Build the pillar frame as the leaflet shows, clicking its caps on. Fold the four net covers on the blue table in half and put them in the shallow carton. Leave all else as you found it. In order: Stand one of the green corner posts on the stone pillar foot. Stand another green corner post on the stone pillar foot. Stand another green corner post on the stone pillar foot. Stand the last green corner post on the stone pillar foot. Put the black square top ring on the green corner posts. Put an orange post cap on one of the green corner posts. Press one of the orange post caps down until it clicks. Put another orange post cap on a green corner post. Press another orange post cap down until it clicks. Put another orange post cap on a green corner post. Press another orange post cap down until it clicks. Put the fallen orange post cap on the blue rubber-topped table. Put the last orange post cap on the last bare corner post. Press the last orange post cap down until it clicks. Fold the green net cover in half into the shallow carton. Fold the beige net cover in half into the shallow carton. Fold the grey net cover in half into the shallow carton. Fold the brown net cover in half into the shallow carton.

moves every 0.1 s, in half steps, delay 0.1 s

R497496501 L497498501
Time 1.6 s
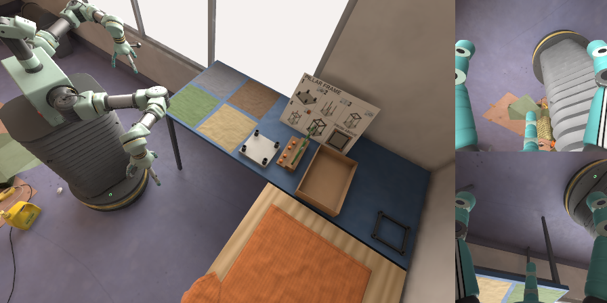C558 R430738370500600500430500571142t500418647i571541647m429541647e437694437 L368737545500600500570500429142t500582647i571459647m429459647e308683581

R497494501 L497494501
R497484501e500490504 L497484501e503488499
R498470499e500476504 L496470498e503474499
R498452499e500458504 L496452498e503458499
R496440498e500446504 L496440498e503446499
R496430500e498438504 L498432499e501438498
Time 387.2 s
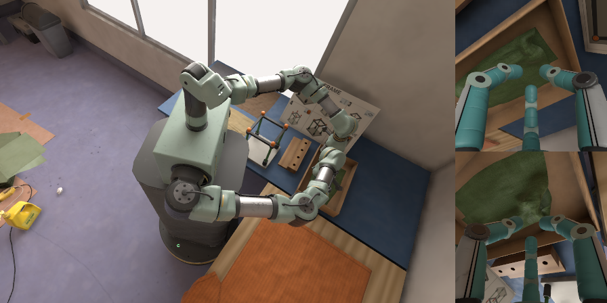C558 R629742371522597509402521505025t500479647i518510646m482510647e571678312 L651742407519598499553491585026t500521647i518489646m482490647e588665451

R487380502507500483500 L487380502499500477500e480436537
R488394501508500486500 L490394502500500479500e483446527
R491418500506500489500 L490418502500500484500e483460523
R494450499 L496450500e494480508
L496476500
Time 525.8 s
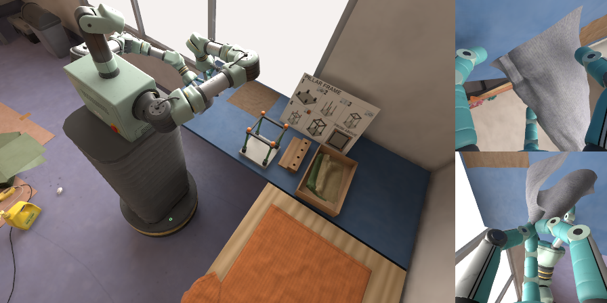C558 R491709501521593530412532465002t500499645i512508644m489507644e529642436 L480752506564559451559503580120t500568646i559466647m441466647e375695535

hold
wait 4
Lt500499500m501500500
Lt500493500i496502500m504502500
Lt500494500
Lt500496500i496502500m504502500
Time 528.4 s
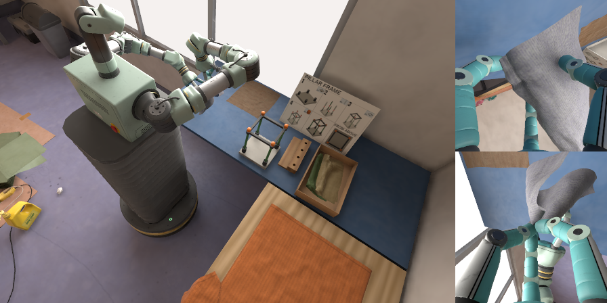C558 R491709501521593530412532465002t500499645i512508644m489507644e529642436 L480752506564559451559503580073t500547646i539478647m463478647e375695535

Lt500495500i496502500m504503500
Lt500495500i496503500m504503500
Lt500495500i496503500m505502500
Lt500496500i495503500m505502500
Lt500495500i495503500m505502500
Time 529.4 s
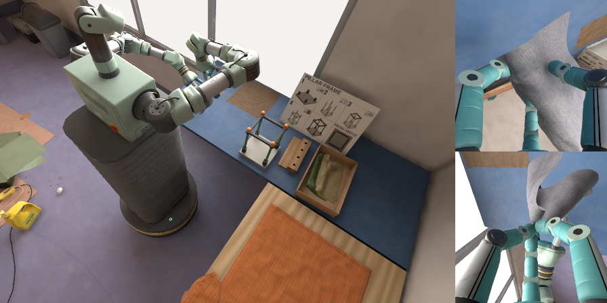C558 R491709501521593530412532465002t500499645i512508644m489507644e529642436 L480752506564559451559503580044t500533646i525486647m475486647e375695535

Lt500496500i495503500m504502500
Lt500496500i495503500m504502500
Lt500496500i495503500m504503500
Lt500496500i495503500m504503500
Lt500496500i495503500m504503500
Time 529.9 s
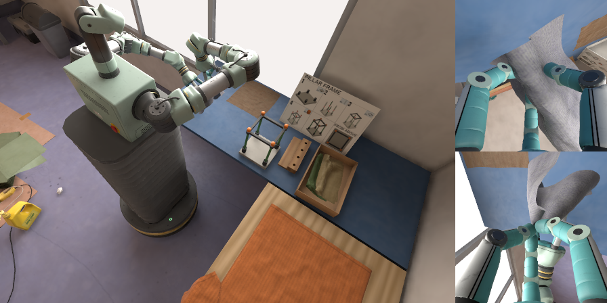C558 R491709501521593530412532465002t500499645i512508644m489507644e529642436 L480752506564559451559503580031t500527646i518490647m480489647e375695535

Lt500496500i495503500m505502500
Lt500496500i495503500m505502500
Lt500496501i495503500m505502500
Lt500496501i495503500m505503500
Lt500495500i495503500m505503500
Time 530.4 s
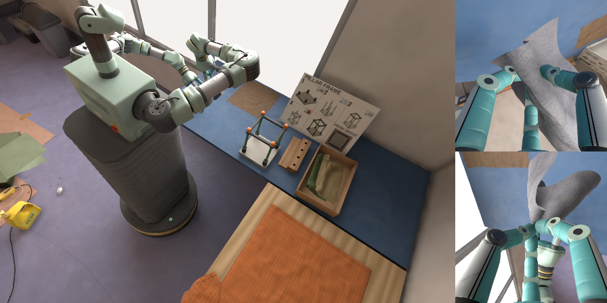C558 R491709501521593530412532465002t500499645i512508644m489507644e529642436 L480752506564559451559503580016t500521647i511494647m487492647e375695535

Lt500494500i494503500m505503500
Lt500494499i494503499m505503499
Lt500494499i494503499m505503499
Lt500494500i494503499m505503500
Lm505503500
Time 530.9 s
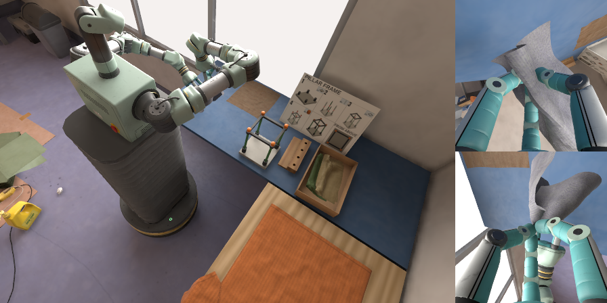C558 R491709501521593530412532465002t500499645i512508644m489507644e529642436 L480752506564559451559503580003t500513647i505497648m492496647e375695535

Lt500494499m506503499
Lt500496498i495504497m504503497
Lt500491496i489507494m510506494
Lt500487493i484510489m515509490
Lt500485492i481512487m518511488
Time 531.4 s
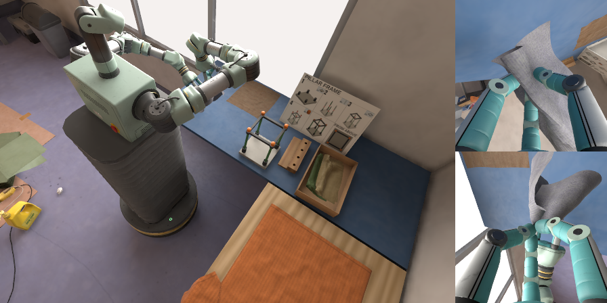C558 R491709501521593530412532465002t500499645i512508644m489507644e529642436 L480752506564559451559503580001t500512648i504496649m494496648e375695535

hold
hold
hold
hold
hold
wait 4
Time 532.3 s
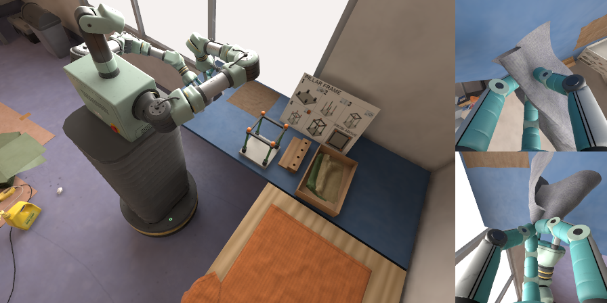C558 R491709501521593530412532465002t500499645i512508644m489507644e529642436 L480752506564559451559503580001t500512648i504496649m494496648e375695535

hold
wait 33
L495494502504498502500
L486488509509496505500
L475480516515494510500
L467474523520492513500e492426523
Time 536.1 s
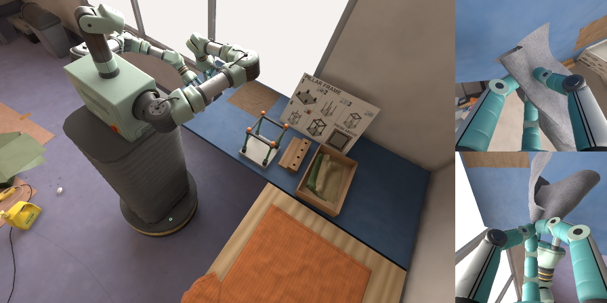C558 R491709501521593530412532465002t500499645i512508644m489507644e529642436 L479751507564561453558502581001t500512648i504496649m494496648e375693535

L464468526523492517500
L464464526526492519500
L465462527526492519500
L467460523526492519500
L468458522526492519500
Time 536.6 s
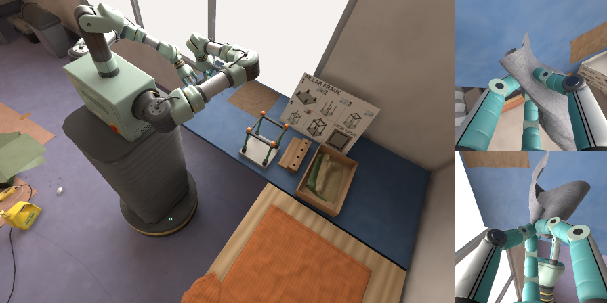C558 R491709501521593530412532465002t500499645i512508644m489507644e529642436 L472746514558575468554494584001t500512648i504496649m494496648e373676540

L470456518526490519500
L472456519526490519500
L474454518525490518500
L478452516525492518500
L481450515525492518500
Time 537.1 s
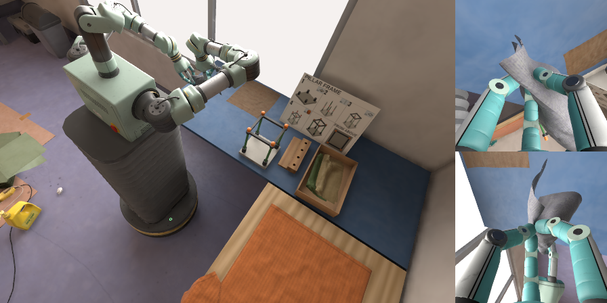C558 R491709501521593530412532465002t500499645i512508644m489507644e529642436 L466737519549586486550485586001t500512648i504496649m494496648e373660541

L482450513526492519500
L484448514527490517500
L484448512527490517500
L485448510526490519500
L486448509526492519500
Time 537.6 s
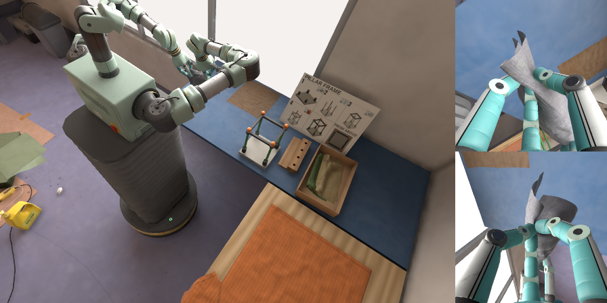C558 R491709501521593530412532465002t500499645i512508644m489507644e529642436 L462728523539592506547475585001t500512648i504496649m494496648e377647540

L489448508526492519500
L492448507525492518500
L493448505525490518500e549426467
L494454503521492516500
L496462503518494512500
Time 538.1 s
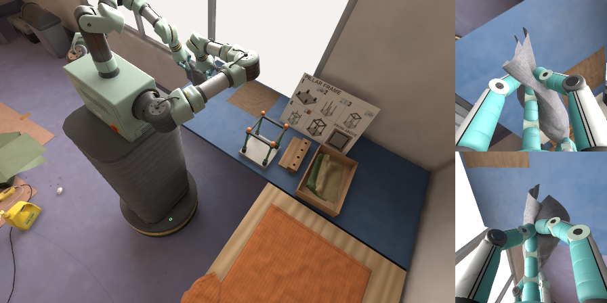C558 R491709501521593530412532465002t500499645i512508644m489507644e529642436 L460718525527593524545466582001t500512648i504496649m494496648e385632535

L497476501
hold
hold
hold
hold
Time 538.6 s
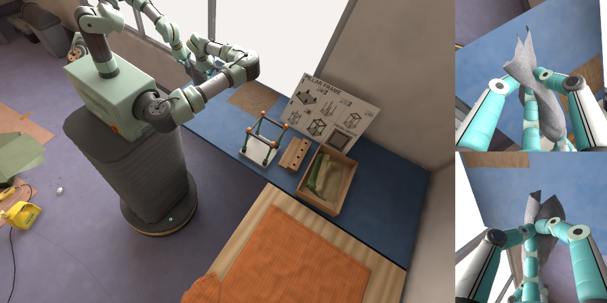C558 R491709501521593530412532465002t500499645i512508644m489507644e529642436 L459714526522593531545463581001t500512648i504496649m494496648e389625531

hold
R498488499504502497500 L500486500503500499500
R496476503506502497500 L500474504505502496500
R496458507512504495500 L501458512509504491500
R494444511516504495500 L498446517513506489500
R493436512519506494500 L498436521516508488500
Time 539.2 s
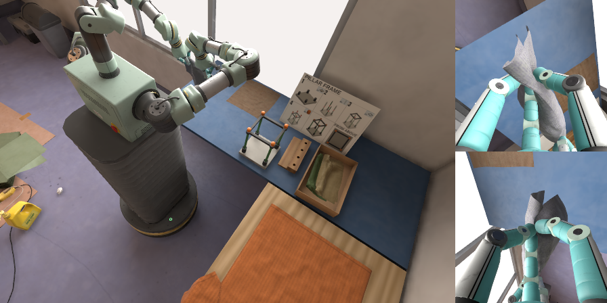C558 R491705502523591534412535467002t500499645i512508644m489507644e529640436 L460710527525591533545459579001t500512648i504496649m494496648e388624531

R492432514520506492500 L498434521516508488500
R494432515520506492500e488460498 L499432522516508488500
R494434515520506492500e488460498 L500434521515506485500
R494434515520506492500 L500432521515506485500
R495434513520506492500 L500434521516506486500
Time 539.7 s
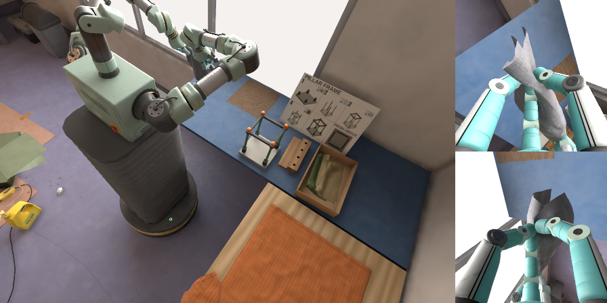C558 R490692506529584545413543476002t500499645i512508644m489507644e527633435 L460697532535584541545447572001t500512648i504496649m494496648e380619530

R494434515520506492500 L499432522516508488500
R495434513521506495500 L499434522516508488500
R494434515521506495500 L499432522516508488500
R495434513519506494500 L499436520516506488500
R496444512517504493500 L500442518514506487500
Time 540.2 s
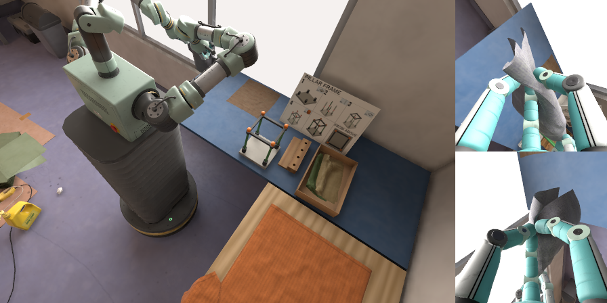C558 R490679510535576555414549486002t500499645i512508644m489507644e524625434 L460683538544576547543436563001t500512648i504496649m494496648e371615529

R496454507514504494500 L500456513510504490500
R498472504 L501472507
hold
hold
L499496497
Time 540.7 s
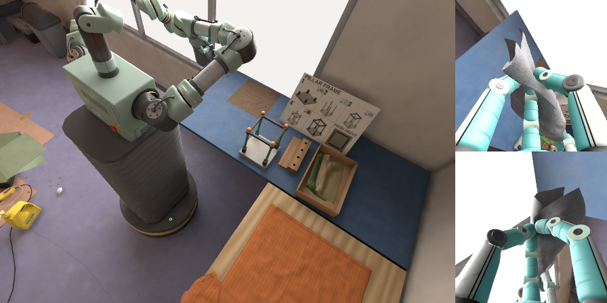C558 R489672512538571560415553492002t500499645i512508644m489507644e522621434 L460676540550571550541430559001t500512648i504497649m494496648e366615529

R499498497
hold
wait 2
B500498497
B499492487
B498483472
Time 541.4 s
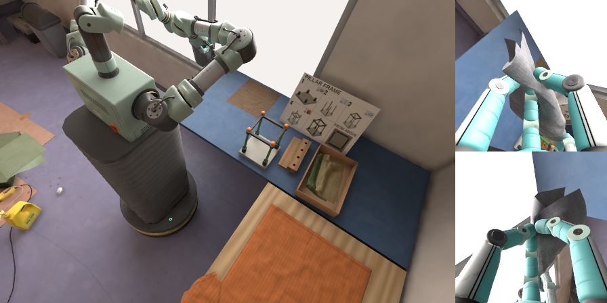C558 R489672512539571559415553492002t500499645i512508644m489507644e522621434 L460676540550571550541430559001t500512648i504497649m494496648e366615529

B496474457
B495465444
B494459433
B493455426
B492454424
